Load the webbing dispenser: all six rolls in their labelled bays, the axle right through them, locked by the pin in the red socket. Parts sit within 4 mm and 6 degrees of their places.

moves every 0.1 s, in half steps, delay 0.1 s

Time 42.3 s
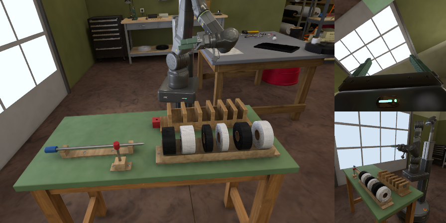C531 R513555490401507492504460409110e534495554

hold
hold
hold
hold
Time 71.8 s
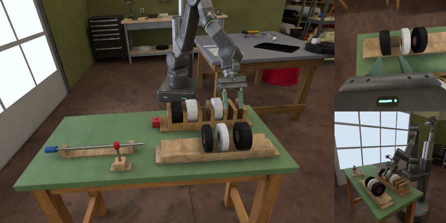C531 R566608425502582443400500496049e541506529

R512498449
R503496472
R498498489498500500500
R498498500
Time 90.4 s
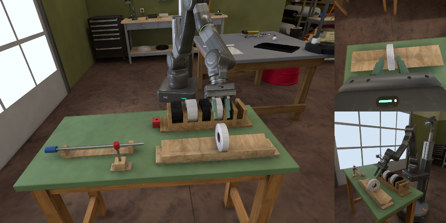C531 R550608412502580440400500496036e535509521

hold
R499510496
R500524488
R499534484
R499536482
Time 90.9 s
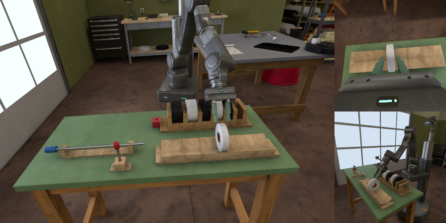C531 R550612410502580440400499495036e536510519

R499530486
R500520490
R501508496
hold
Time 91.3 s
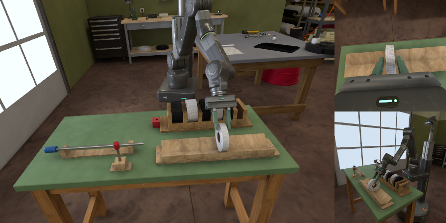C531 R550618407502580440400500495036e537515514

hold
R497498504
R497498504500500498482
hold
hold
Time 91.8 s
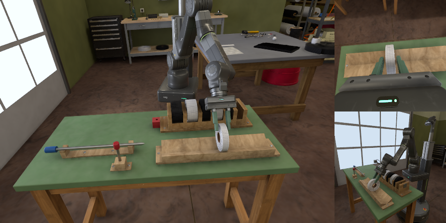C531 R550619407503580440400500496036e537515513

R500498502
R499494504
R498478512
R498456522
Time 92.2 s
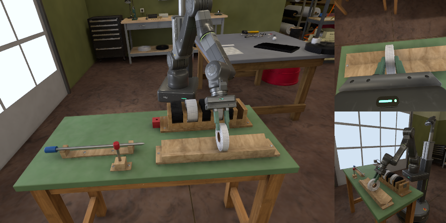C531 R550618407503580440400500496025e537515513

R501434537500500500490
R507420550
R523422561502500500500
R542436571504500501500
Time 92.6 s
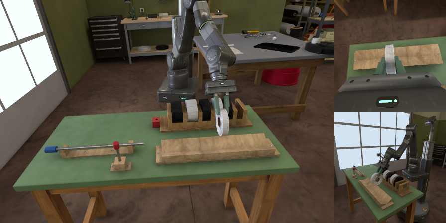C531 R551603416503580440400500496025e535507524

R559456576506500501500
R569470576508500500500
R575478577510500500500
R575480579508500500500
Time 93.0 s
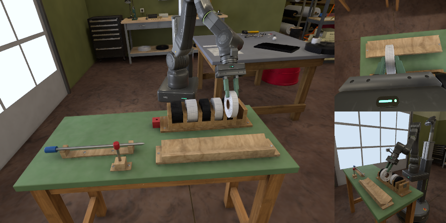C531 R565595432502583445400500496025e536500538

R570488584508500500500
R559496586508498500500
R539510585
R515524580502500498500
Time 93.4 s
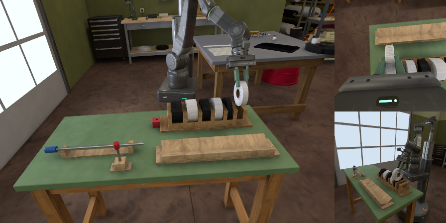C531 R579593451502586449400500495025e538497548

R503524560
R499516538
R498508520
hold
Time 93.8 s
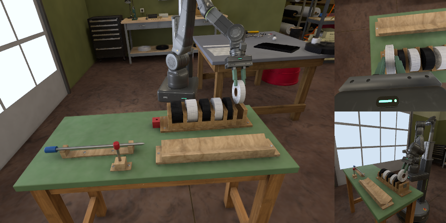C531 R580597462503586450400500495025e536495554

hold
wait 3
R496500499
hold
hold
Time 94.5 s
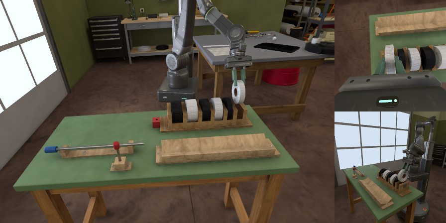C531 R580598462503587450400500495025e536495554

hold
R500502502
R500508502
R500516502
R500522502
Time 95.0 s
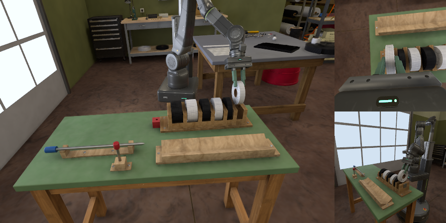C531 R580599462503587450400500495025e537496554

R498528500
R498536500
R498540502
R498542502
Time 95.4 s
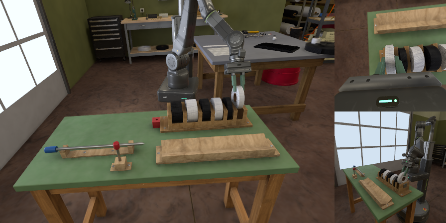C531 R580606462503587450400500495025e540497551

R498542502
R498540502
R497534504
R500524502
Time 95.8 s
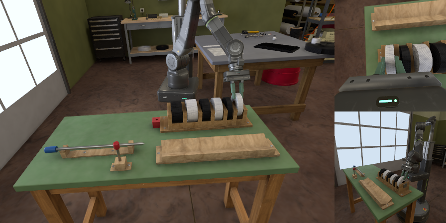C531 R580615462503587450400500495025e544500546

R498512502
R498502502
hold
hold
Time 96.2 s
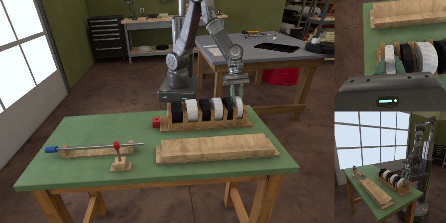C531 R580619462503586450400501495025e545501544

R498500502502498500510
R498500502500498500507
R498498502500500500500
hold
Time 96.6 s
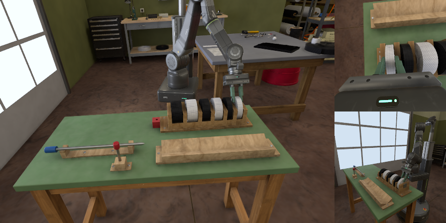C531 R580619462503586450400501495025e545501544

hold
hold
R499492494
R498476477
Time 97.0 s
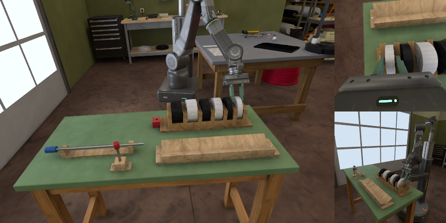C531 R580619462503587450400500495032e545501544

R496460457
R493446440500502500500
R473450438499508496500
R441468448500514492500
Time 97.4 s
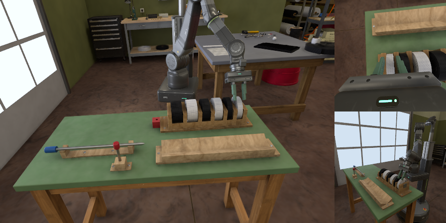C531 R580611453503587450400501495032e544501543

R416488462498518487500
R401502473499522486500
R396510480499524486500
R395512482499524486500
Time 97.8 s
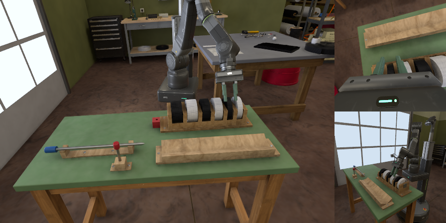C531 R563608444504586450401509508032e536500540

R395512482499524486500
R395512482499526486500
R395512482499526486500
R396512480499524486500
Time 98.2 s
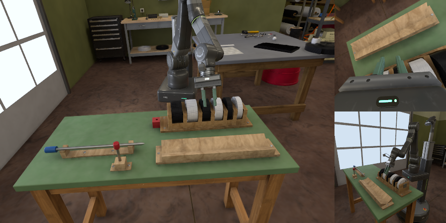C531 R540611439504585448406521527032e529499537

R396510480499524486500
R395512482501524486500
R395512482501524486500
R395512482499524486500
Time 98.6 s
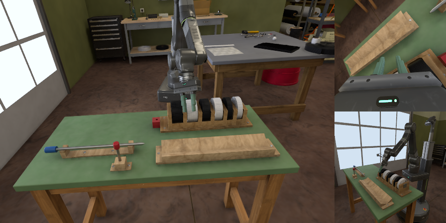C531 R517613434505585447416532543032e520500532

R397510483499524486500
R397512483501524486500
R395512482499524486500
R395512482499524486500
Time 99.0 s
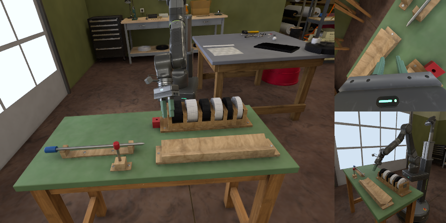C531 R494617430505584446429541558032e511503526

R397510483499524486500
R397510483501524486500
R397512483501524486500
R397512483499524486500
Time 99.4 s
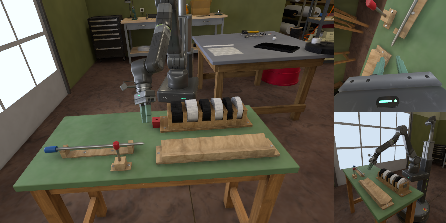C531 R471619425505583445446548569032e499508520

R397512483499524486500
R398512481499524486500
R398512481499524486500
R395510482499526486500
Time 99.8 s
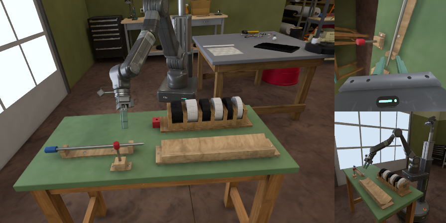C531 R448623421504583444466554577032e487515514

R397510483499524486500
R399512483498524487500
R403518486500520490500
R412524490500514492500
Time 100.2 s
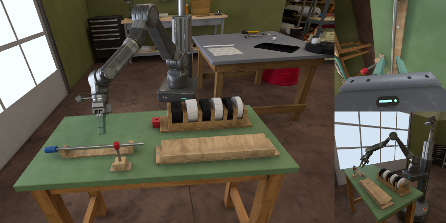C531 R422626416503582443489557581032e471528508

R430524493499510494500
R452520495
R474512499
hold
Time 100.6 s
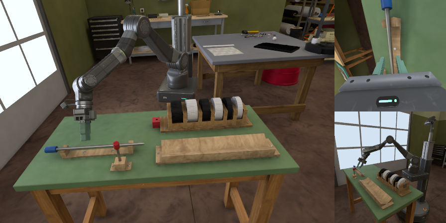C531 R409631414503582443496557582032e464535505

hold
R502498500
hold
R503506496
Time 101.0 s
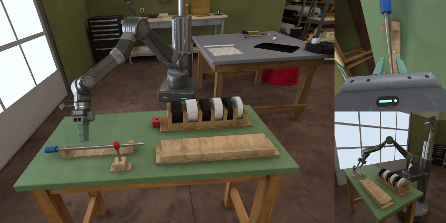C531 R408632414503582443496557582032e463536505

R503520484
R504532478
R504532478
R503520484
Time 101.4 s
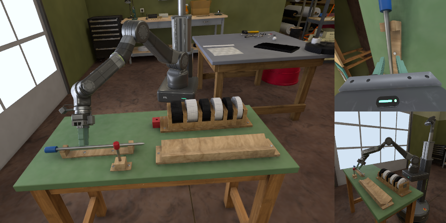C531 R408636411503582443496557582032e462540502

hold
hold
hold
hold
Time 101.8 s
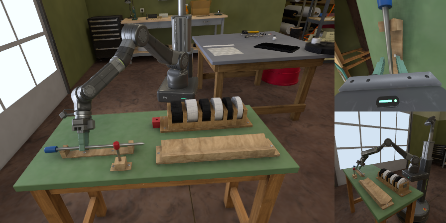C531 R408639409503582443496557582032e462543501

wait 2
R506498501
hold
R504496503
hold
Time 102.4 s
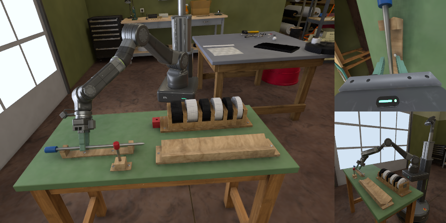C531 R408639409503582443496557582032e462542501

hold
R504498501500502500468
hold
hold
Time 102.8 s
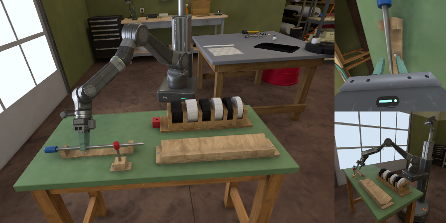C531 R409639409502582443497557582032e463542501

hold
hold
hold
R502494502
R503476505
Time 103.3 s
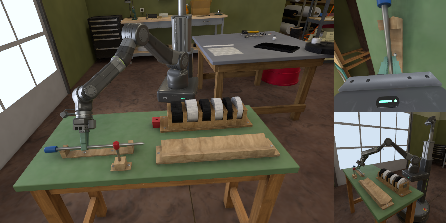C531 R409639409502582443497557582011e463542501

R506458511
R518454536
R531462563
R542474581
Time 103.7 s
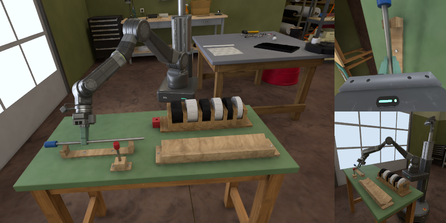C531 R410633412502582443497557582011e465536504

R548488590
R549494595
R547494594
R541494587
